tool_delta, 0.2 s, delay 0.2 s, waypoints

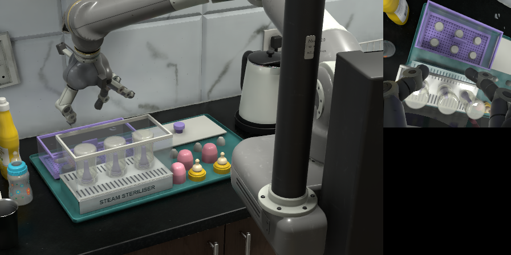R -259 666 1448, -13 93 33, 70 -15 69, 61, tips 0 -43 176, 30 125 157, 0 41 178, -30 121 161. Base. Camera 874, 0 44 90, 100 -1 0

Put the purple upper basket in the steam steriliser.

R539538578482491518501t500500500i500499501m500500500r500504496 B501500500
